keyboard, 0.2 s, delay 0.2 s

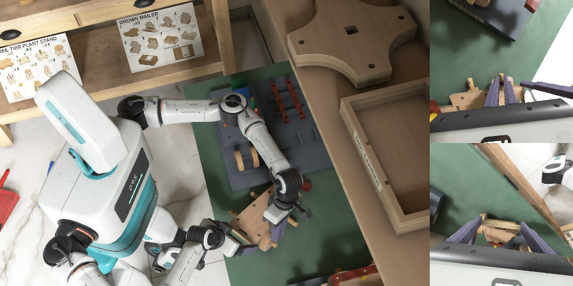R -109 1501 695, 35 86 38, -74 0 67, 110. L 8 1493 690, -17 97 -17, -66 -23 -72, 12. Base. Camera 1587, -10 81 57, 99 12 0

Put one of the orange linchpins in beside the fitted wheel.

R> x10 L> a1 f5 s1 x12
